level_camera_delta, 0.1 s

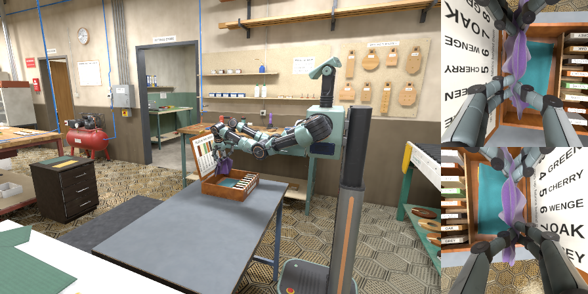R 36 471 1636, -23 94 -24, -90 -11 42, 0, tips 0 -5 146, 12 8 148, -12 7 148. L -8 471 1541, 3 95 31, 90 11 -43, 0, tips 0 5 143, 12 -7 145, -12 -6 145. Base. Camera 1458, 0 24 97, 100 0 0

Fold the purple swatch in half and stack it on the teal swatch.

R499500503501500501500t500516492i500487494m500488494 L499500502501500501500t500493497i500507497m500506497 B500500500
